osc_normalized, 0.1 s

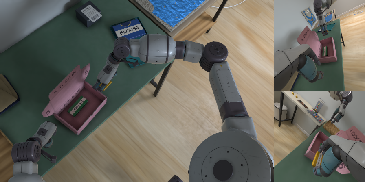R 762 -123 132, 10 1 -99, -11 99 0, 61, tips 22 18 153, 30 99 154, 6 99 154. L 705 271 195, 0 0 -100, -55 83 0, 13, tips 21 -35 153, 23 -82 155, 8 -54 93. Base. Camera 312 320 1509, 20 -35 -91, -71 -70 11

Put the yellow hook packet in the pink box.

[-0.023, 0.167, -0.001, -0.003, 0.006, 0.010, 0.23, 0.000, 0.000, 0.000, 0.000, 0.000, 0.000, 0.000, 0.000, 0.000, 0.000, 0.000, 0.000, 0.000, 0.000, 0.000, 0.78, 0.000, 0.000, 0.000, 0.000, 0.000, 0.000, 0.000, 0.000, 0.000, 0.000, 0.000, 0.000]
